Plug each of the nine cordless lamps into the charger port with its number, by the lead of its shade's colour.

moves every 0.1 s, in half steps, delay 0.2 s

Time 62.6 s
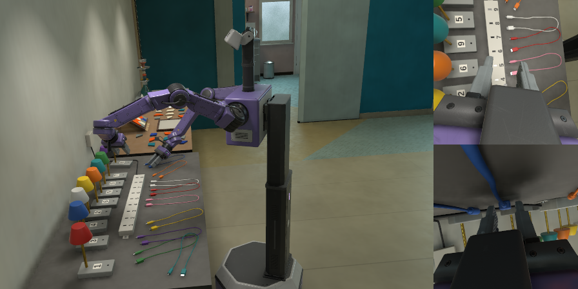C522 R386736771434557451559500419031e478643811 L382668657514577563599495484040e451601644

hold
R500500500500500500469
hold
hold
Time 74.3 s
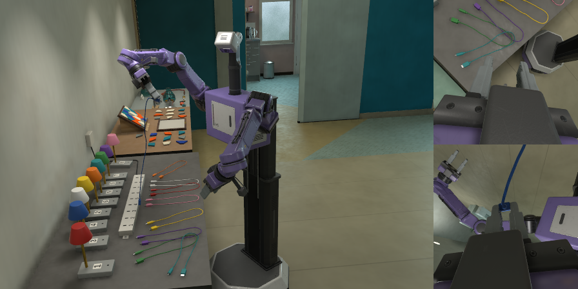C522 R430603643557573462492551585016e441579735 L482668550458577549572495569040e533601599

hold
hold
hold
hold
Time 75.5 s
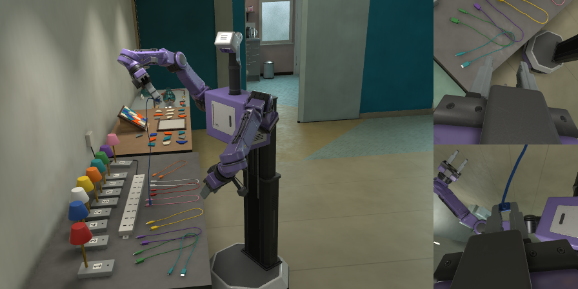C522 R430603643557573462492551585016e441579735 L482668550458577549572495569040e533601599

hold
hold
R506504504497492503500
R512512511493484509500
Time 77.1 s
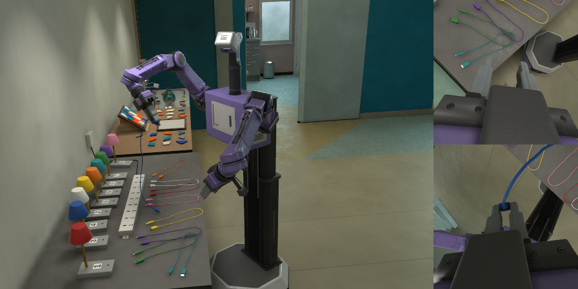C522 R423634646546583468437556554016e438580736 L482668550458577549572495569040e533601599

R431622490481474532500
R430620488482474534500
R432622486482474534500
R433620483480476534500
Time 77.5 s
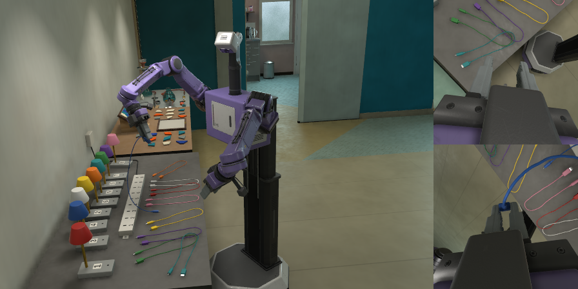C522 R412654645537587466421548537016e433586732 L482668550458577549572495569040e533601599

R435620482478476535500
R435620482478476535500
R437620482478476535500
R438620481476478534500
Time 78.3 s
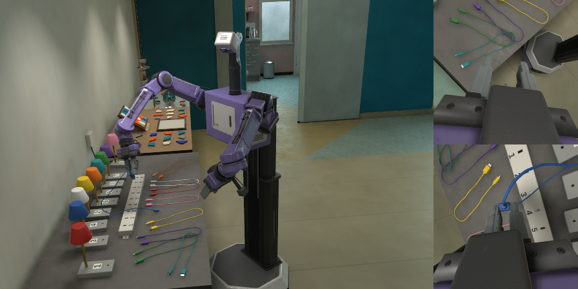C522 R391695639515587452402519503016e420606727 L482668550458577549572495569040e533601599

R472622486484488522500
R478614491489492517500
R487588494
R494562496
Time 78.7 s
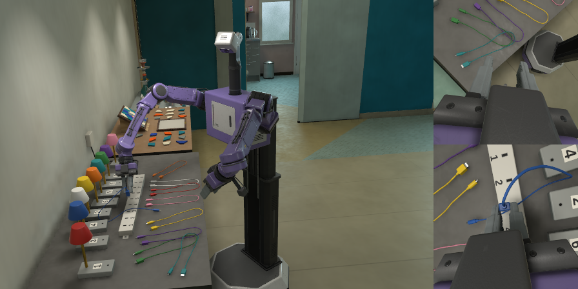C522 R385713637507584446400505493016e415618726 L482668550458577549572495569040e533601599

R499532496
R502514499498500501500
hold
hold
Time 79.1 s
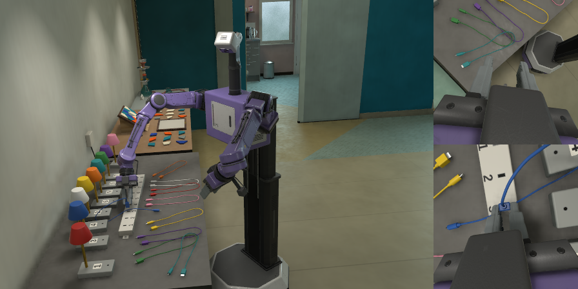C522 R383725636505582444400500492016e413628724 L482668550458577549572495569040e533601599

hold
hold
R499502498
R499504496
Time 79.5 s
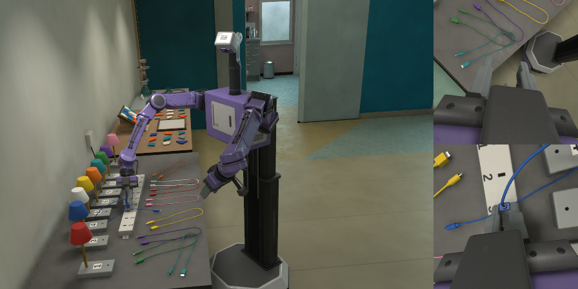C522 R384726636505582443400500492016e413629725 L482668550458577549572495569040e533601599

R499506496
R499508496
R500512500
R502516499
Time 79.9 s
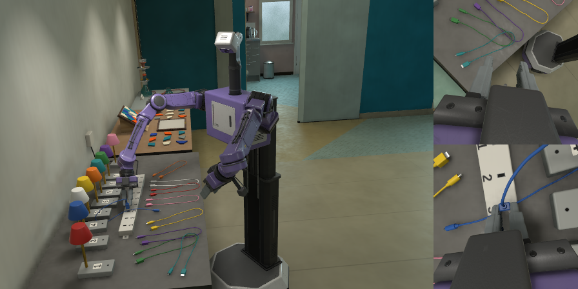C522 R383726635505582443400500492016e413630724 L482668550458577549572495569040e533601599

R501524502
R498530501
R496536501
R494540502
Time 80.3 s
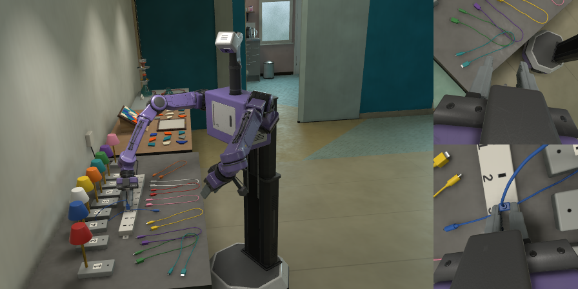C522 R384727635505581442400500491016e413631724 L482667551458577549572495569040e533601599

R494542502
hold
hold
hold
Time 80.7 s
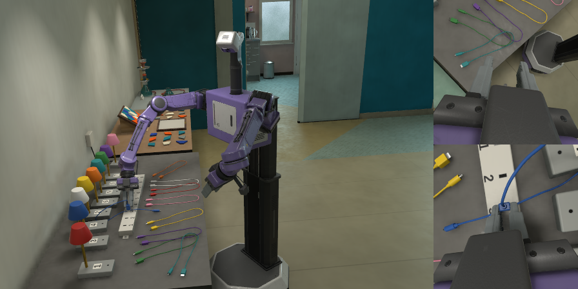C522 R384727635505580440400500491016e412633725 L483667551458577549572496569040e533601599

hold
R494524502
R494506502
R494484502
R495460504
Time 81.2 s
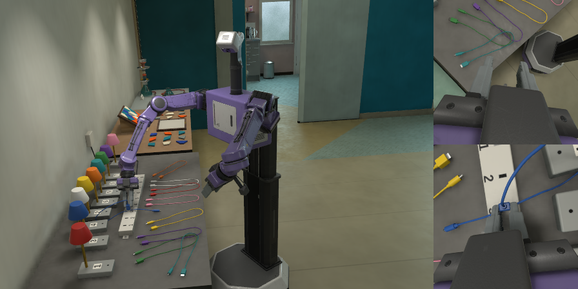C522 R384728635505580440400500491016e412633725 L483667551458577549572496569040e533601599

R496438506
R502426506e510438503
R504428505
R501434502
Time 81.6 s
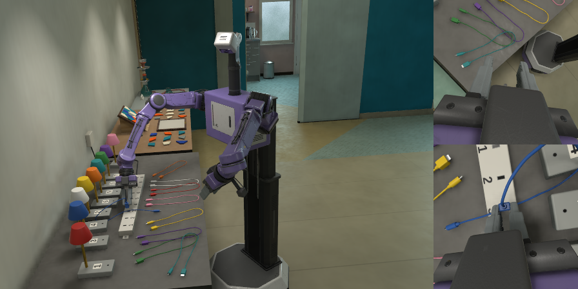C522 R383723635505582443400500492016e413627725 L482668550459577549572495569040e533601599

R500454500
hold
R500492500
hold
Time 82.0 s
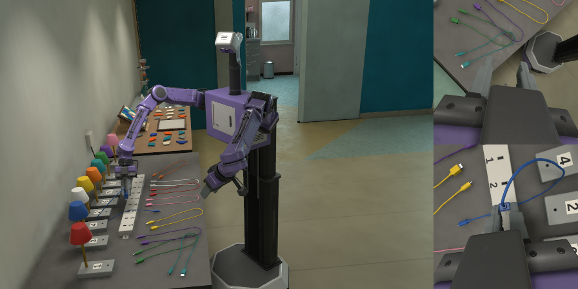C522 R383711636505582443400500492016e415617726 L482668550458577549572495569040e533601599

hold
R501500502
hold
hold
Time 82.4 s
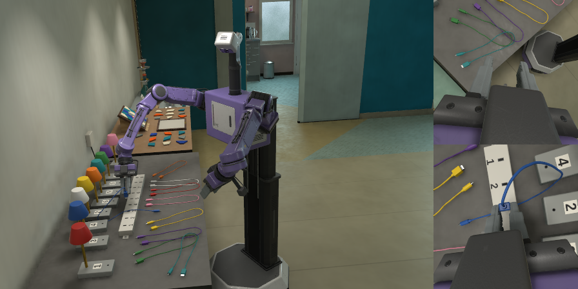C522 R383711636505582443400500492016e415617726 L482668551458577549572495569040e533601599

R500500500
R500502500
R500504500
R500514500
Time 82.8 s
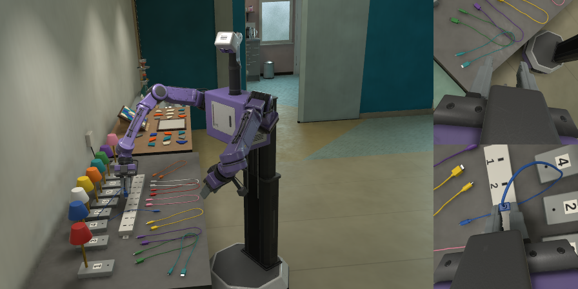C522 R383711636505582443400500492016e415617726 L482668550458577549572495569040e533601599

R500528500
R500546500
R500560500
R500566500
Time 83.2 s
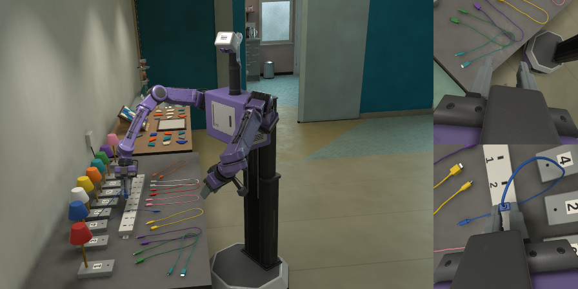C522 R383714636505582443400500492016e415618726 L482668550458577549572495569040e533601599

R500560500
R501544502
hold
hold
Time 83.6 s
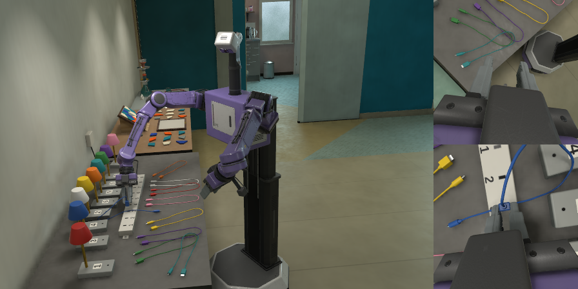C522 R383724636505582443400500492016e413626725 L482668550458577549572495569040e533601599

hold
R500500500
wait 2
R499502498
R501502496
R501506496
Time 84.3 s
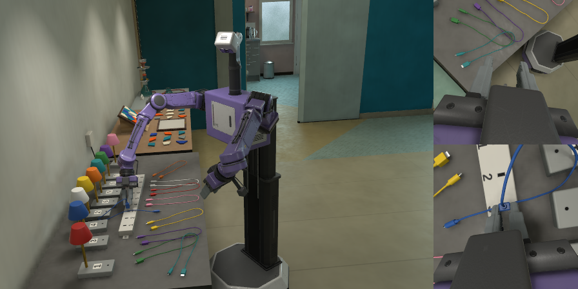C522 R383726636505582443400500492016e413628724 L482668550458577549572495569040e533601599

R501508496
R499512498
R500516500
R499524503
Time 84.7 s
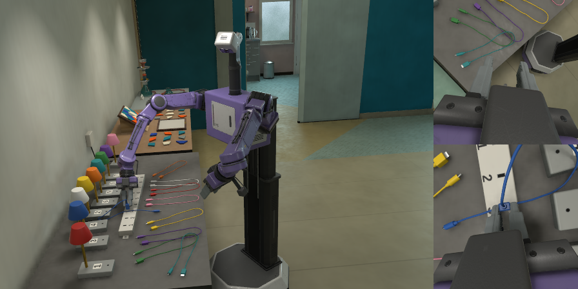C522 R384727635505582443400500492016e413630724 L482668550458577549572495569040e533601599

R499532503
R497538503
R497544503
R498544501
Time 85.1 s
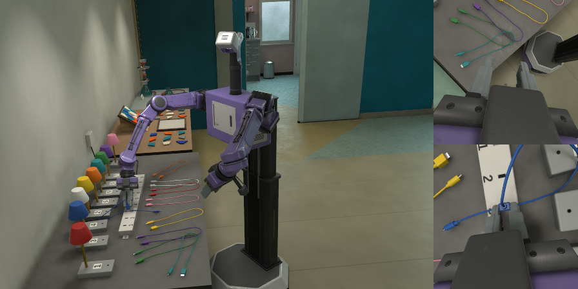C522 R384727635505581441400500492016e413632724 L483667551458577549572495569040e533601599

hold
hold
L491506493
hold
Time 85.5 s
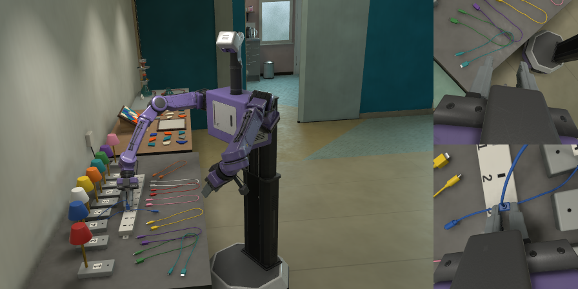C522 R384727635505580440400500492016e412633725 L483667551458577549572496569040e533601599

hold
R499524498
R499508498
R497502499
R498498501
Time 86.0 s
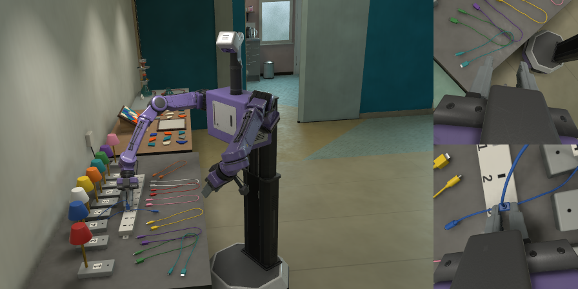C522 R383727635504580440400499492016e412632725 L483667551458577549572495569040e533601599

R499496503 L496500499
R499492504
hold
hold
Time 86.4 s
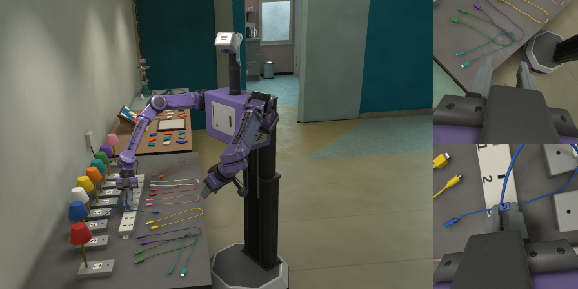C522 R384727635505582443400500491016e413630724 L482668550458577549572495569040e533601599

hold
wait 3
R500500500
R499502498
R499506498
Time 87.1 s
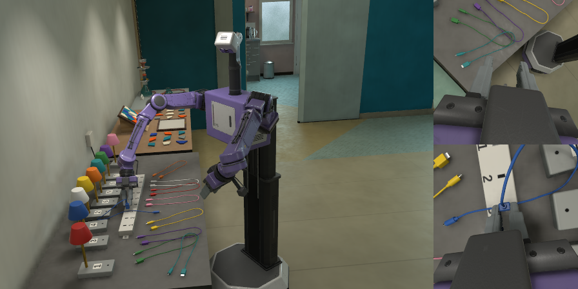C522 R383726635505582443400500492016e413629724 L482668550458577549572495569040e533601599

R500510500
R500514500
R501516502
R501524502
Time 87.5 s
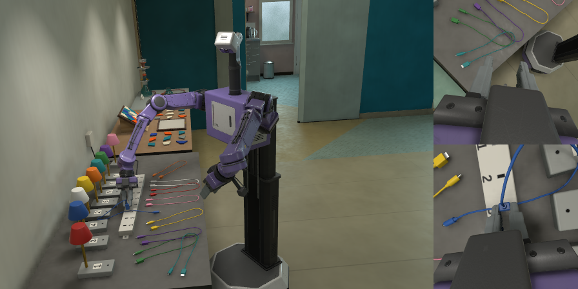C522 R383727635505582443400500492016e414630724 L482668550458577549572495569040e533601599

R499530503
R496536501
R495540504
R494542502
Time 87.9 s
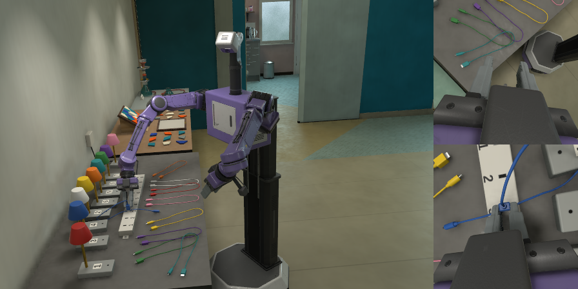C522 R384728635505581441400500491016e413632724 L483667551458577549572495569040e533601599

hold
hold
hold
R494524502
R494508502
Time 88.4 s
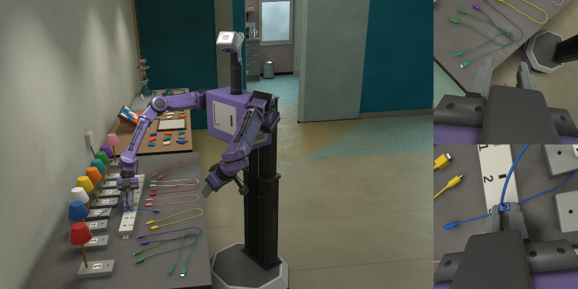C522 R384728635505580440400500491016e412633725 L483667551458577549572496569040e533601599

R494502502
R496496501
R496492501 L498498501
R497490503
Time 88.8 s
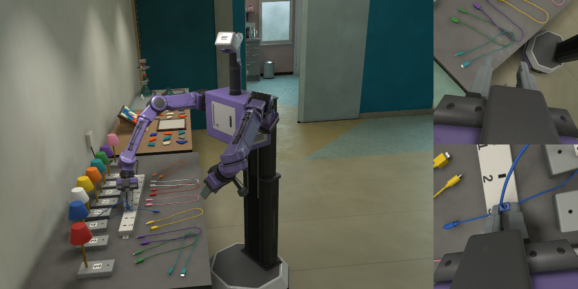C522 R384728635506581442400501491016e413631724 L482668550458577549572495569040e533601599

R499492503
hold
hold
R502500499 L502502499
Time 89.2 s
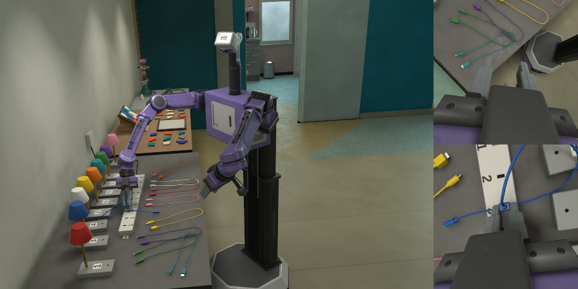C522 R383726635505582443400500492016e413629724 L482667551458577549572495569040e533601599

hold
hold
hold
R501502502497498499500
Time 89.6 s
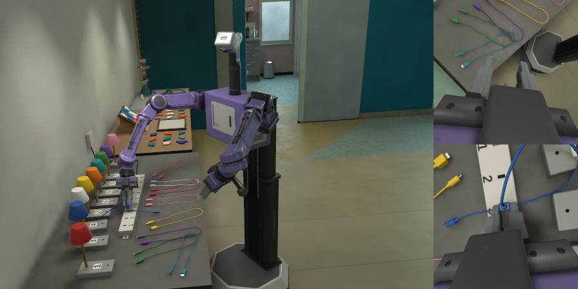C522 R384726635505582443400500492016e413629724 L482668550458577549572495569040e533601599

R499506503
R499510503
R499514503498500501500 L499498503
R500516500
R499524503 L498500501
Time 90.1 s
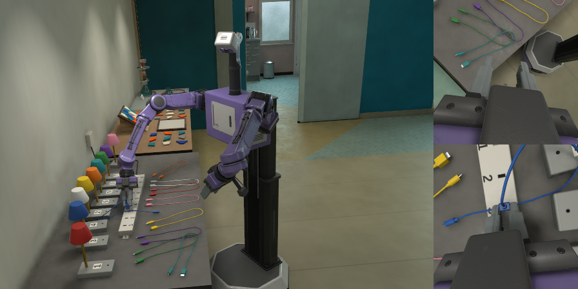C522 R383727635506581442400500491016e413631725 L482668550458577549572495569040e533601599

R497528503
R498532501
R499534503
R499534503
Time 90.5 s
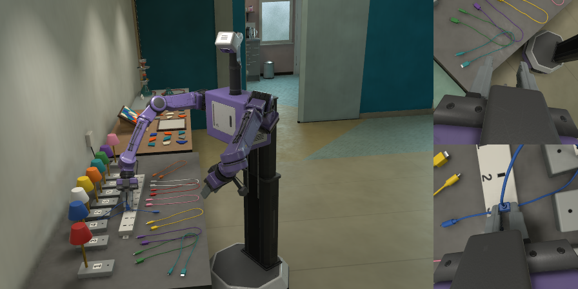C522 R383729635505580441400500491016e412633725 L482667551458577549572495569040e533601599

hold
hold
hold
R499516503
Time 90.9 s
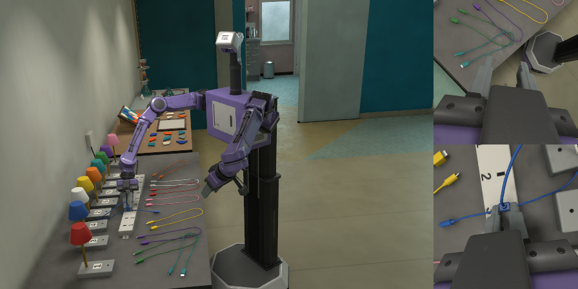C522 R384729635505580440400500491016e412634725 L483667551458577549572495569040e533601599

R499508503506500500510
R498504501506500500508
R499492496
R499486498
R504480494 L504498501
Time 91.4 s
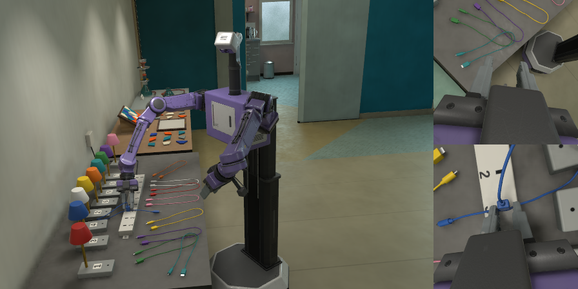C522 R383730635505581442400500491024e413633725 L482668550459577549572495569040e533601599

R505480473
R508486449
R504492452
L497502499
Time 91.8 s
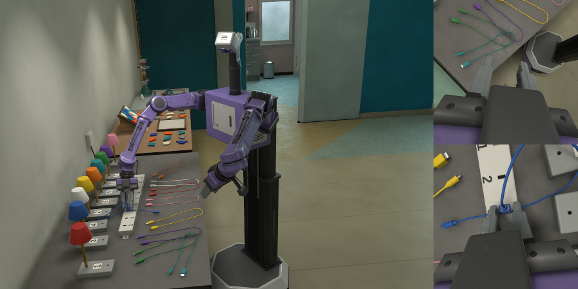C522 R384727633505581442400500491024e413632724 L482667551458577549572495569040e533601599

R499508492
R498518501
R499522503
R499518503
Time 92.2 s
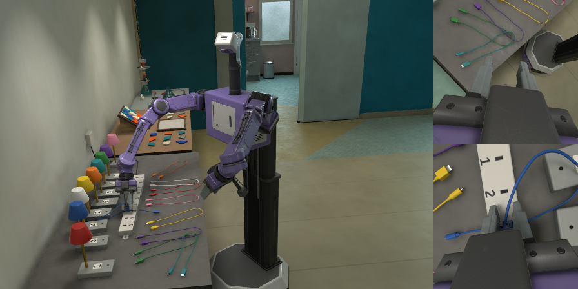C522 R384727628505581442400500491024e416634719 L482668550458577549572495569040e533601599

R499510509
R498504520
R499502528
R498500532
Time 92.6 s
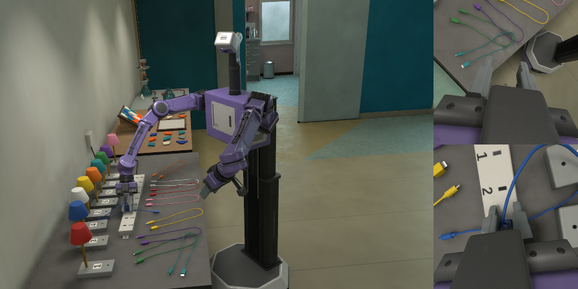C522 R384730629505581442400500491024e415636720 L482668550458577549572495569040e533601599

R498500532
R497500533
R497500533
R496500531
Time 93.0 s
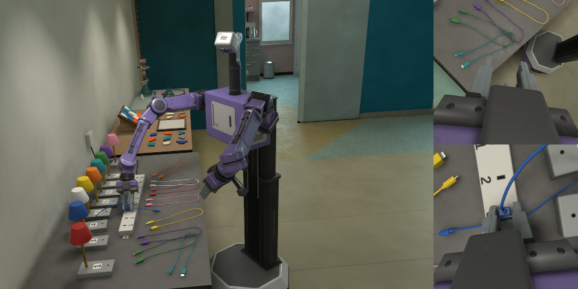C522 R384730634505581442400500491024e414634723 L482668550458577549572495569040e533601599

R499500522
R500498513
R501486504
R500476500
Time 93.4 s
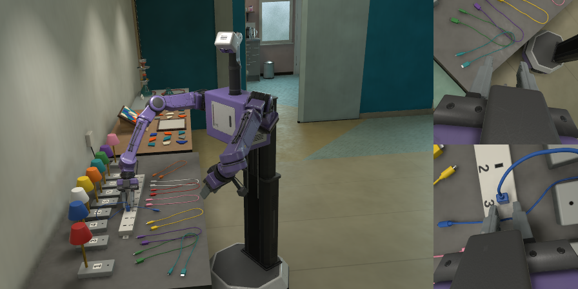C522 R383730638505581442400500491024e411632727 L482668550458577549572495569040e533601599

R500478487
R501490478
R503508478
R502518487 L500500500
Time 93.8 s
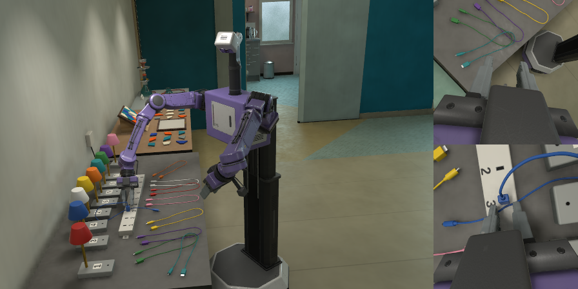C522 R383727638505581442400500491024e412630727 L482668550458577549572495569040e533601599

R501516496
hold
R500502500
hold
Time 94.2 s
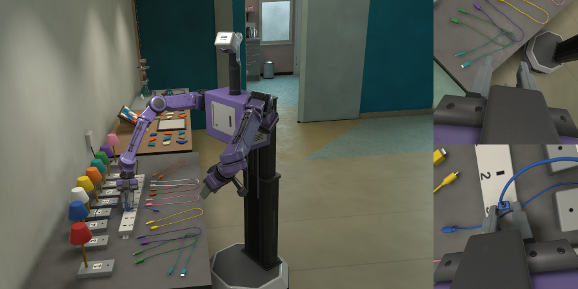C522 R383729635505581442400500491024e413632725 L482668550458577549572495569040e533601599

hold
hold
hold
hold
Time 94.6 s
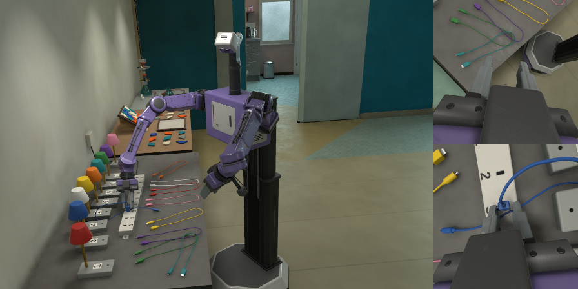C522 R383730635505581442400500491024e413633725 L482668550458577549572495569040e533601599

hold
hold
hold
R501496496
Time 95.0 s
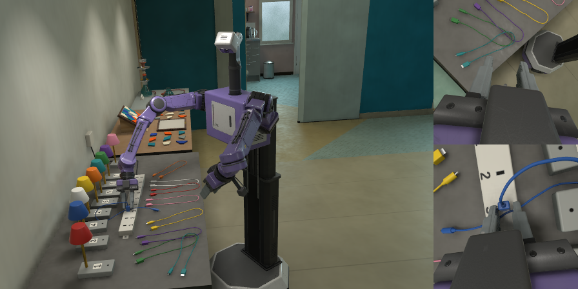C522 R383730635505581442400500491024e413633725 L482668550458577549572495569040e533601599

R502490493
R502490493
R501494496
hold
hold
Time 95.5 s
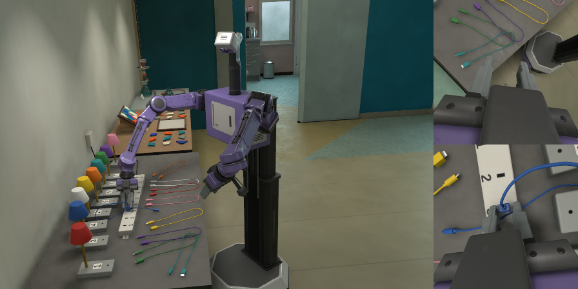C522 R384728634505581442400500491024e413632724 L482668550458577549572495569040e533601599

hold
R500500500500500500476
hold
hold
hold
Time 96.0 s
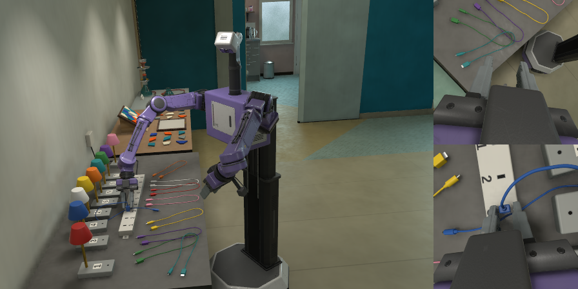C522 R384728634505581442400500491022e413632724 L482668550458577549572495569040e533601599

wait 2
R500508500
R500516500
R500524500
R500530500
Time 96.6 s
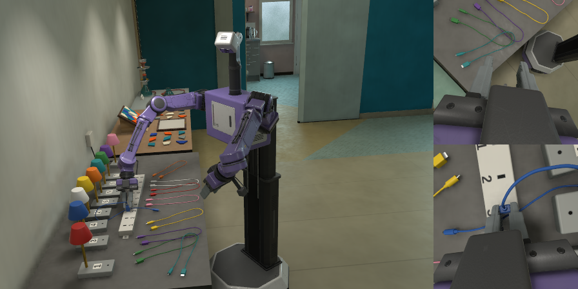C522 R384728634505581442400500491016e413632724 L482668550458577549572495569040e533601599

R500530500
L497504497
hold
hold
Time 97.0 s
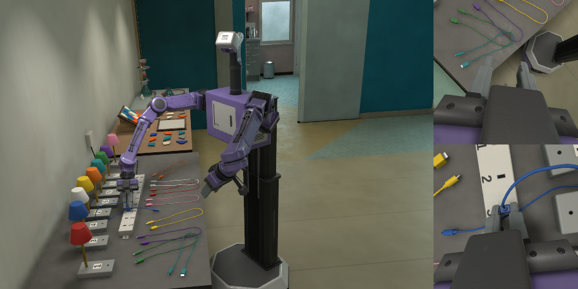C522 R384729634504580440400499491016e413634724 L483667551458577549572495569040e533601599

hold
R499516498
R499508498506500498524
R499506498
R499502498
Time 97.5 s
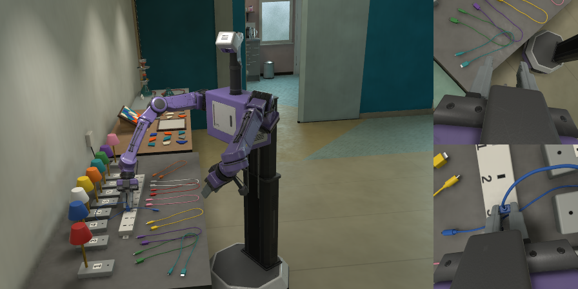C522 R384729634504580440400499491016e413634725 L483667551458577549572495569040e533601599

L498498501
R502490506 L503496503
R500478517 L505494509499506498500
R495462529 L506490513501516496500
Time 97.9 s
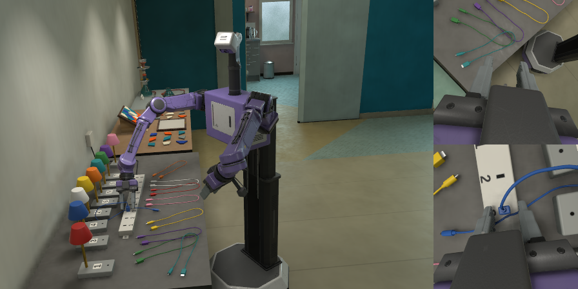C522 R384730634505581442400500491040e413633724 L482668550458577549572495569040e533601599

R494434549 L508486523501528496500
R493410564 L511482532500536494500
R491394577500498500500e493396572 L514482542500540494500
R491392584500496500500e500398578 L516484547502542493500
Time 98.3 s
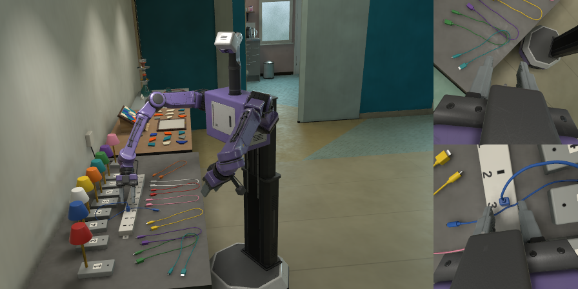C522 R383721640505581442400500491040e411623730 L483666553467577554580493560040e532601599

R488394587499494498500e505408581 L514492552502544493500
R483398591501492497500e509420586 L511500556502544493500
R476408597503488497500 L506508561502544495500
R471418605503484497500 L504512566501544496500
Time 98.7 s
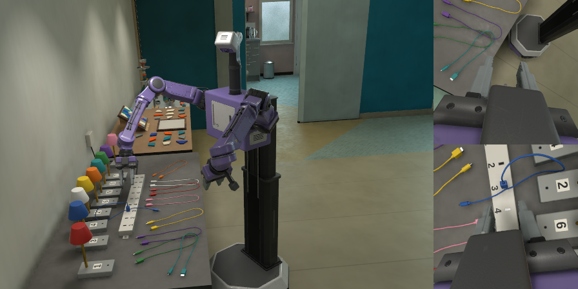C522 R381703654506581442401500489040e411607743 L486664561484578560592489539040e530598601

R467432613503482497500 L502518573499544496500
R465442620502482495500 L502520578497544497500
R463452625504482494500 L498522579497542497500e473464539
R462458628502482495500 L496522575497540499500e473466539
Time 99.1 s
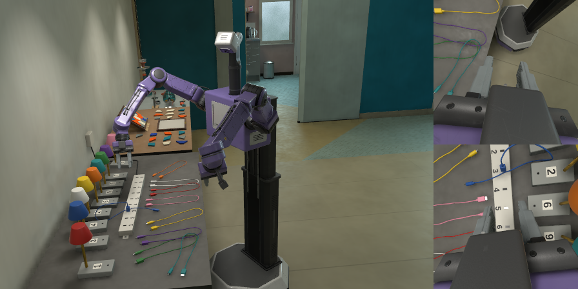C522 R376691672512582444402501480040e412600759 L486667573501579562598487515040e527594606

R460462628502484495500 L496518561497532499500
R460466628501484496500 L496512544498522501500
R459466626499484496500 L498506524498512501500
R457468627499486496500
